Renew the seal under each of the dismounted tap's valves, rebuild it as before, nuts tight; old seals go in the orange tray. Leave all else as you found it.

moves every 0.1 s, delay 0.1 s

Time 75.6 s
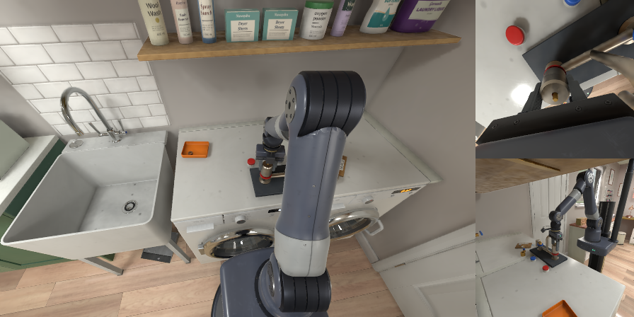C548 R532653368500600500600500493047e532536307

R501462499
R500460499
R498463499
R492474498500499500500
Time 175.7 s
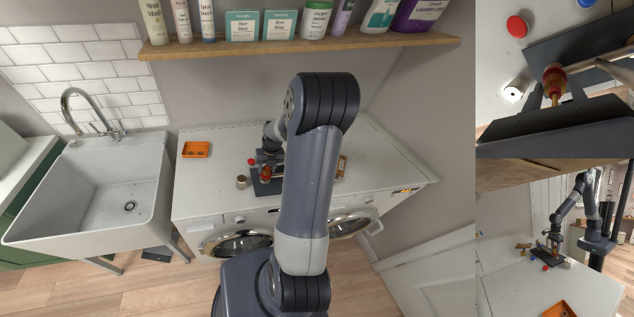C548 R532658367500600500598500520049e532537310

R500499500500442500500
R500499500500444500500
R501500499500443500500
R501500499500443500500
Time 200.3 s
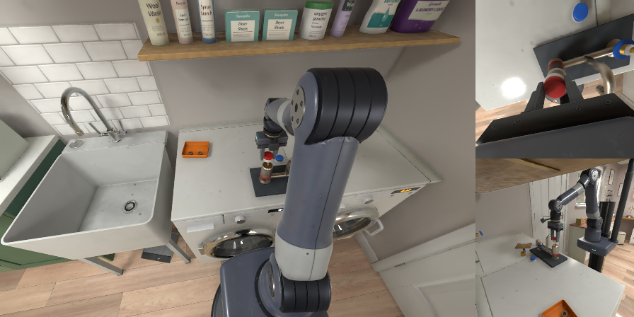C548 R531638369500600500599500513040e532531299

hold
R500501500
hold
hold
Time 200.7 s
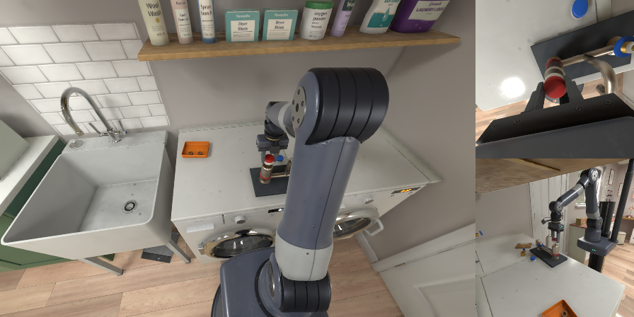C548 R532640368500600500599500513040e532532299

hold
R501501499
R501502499
R500504500
R500505500
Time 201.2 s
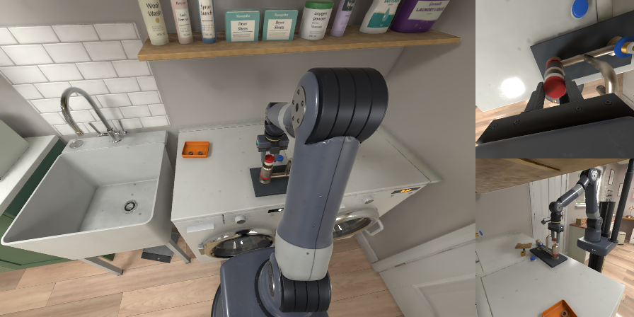C548 R532641368500600500599500513040e532532299

R500505499
R501505499
R501505499
R500505499
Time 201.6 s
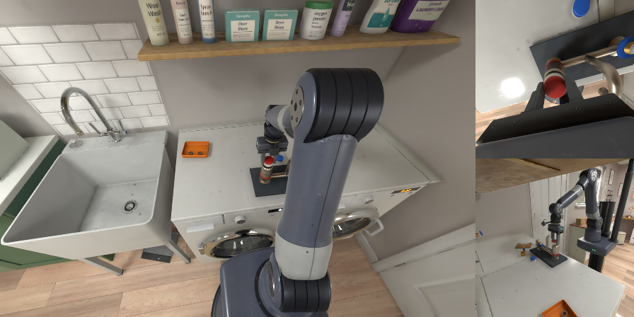C548 R532643368500600500599500513040e532532300

R500505499
R501505500
R501505499
R501507499
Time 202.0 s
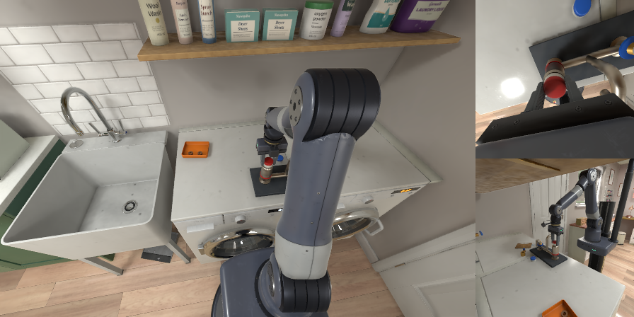C548 R532645368500600500599500513040e532533302

R500509499
R500511499
R501513499
R501516499
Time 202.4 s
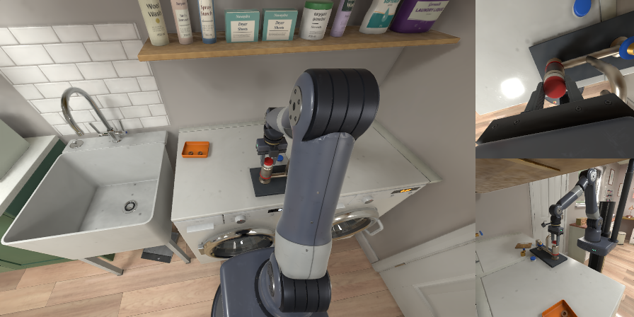C548 R532645368500600500599500513040e532533302

R500500501
R500500500
hold
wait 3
R501499499
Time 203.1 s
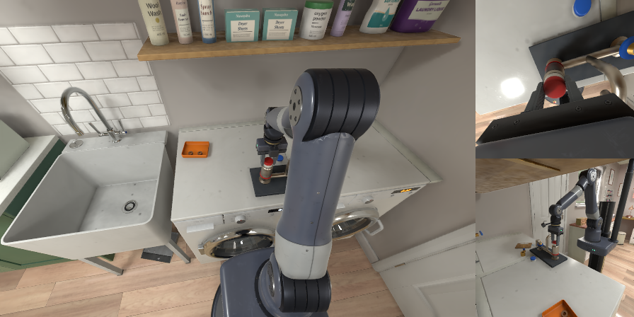C548 R532645368500600500599500513040e532533302

hold
hold
R500499499500500500511
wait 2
R501499499
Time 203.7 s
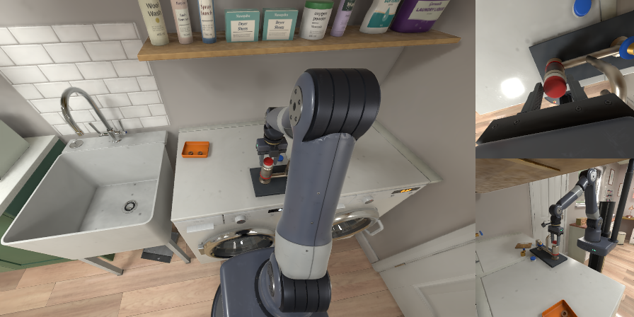C548 R532645368500600500599500513051e532533301

R501493500
R502482500
R507476502
R516478507
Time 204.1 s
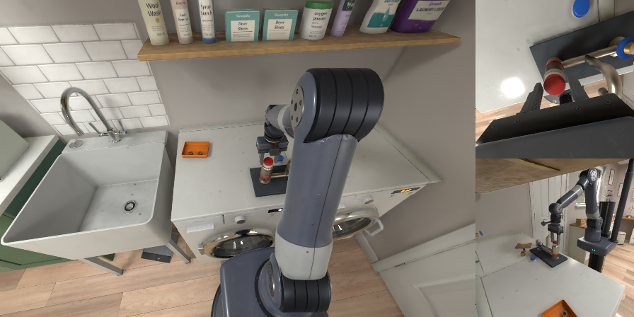C548 R532641368500600500599500513051e532532299

R527487514500500500484
R537501520
R542510524
R544514524
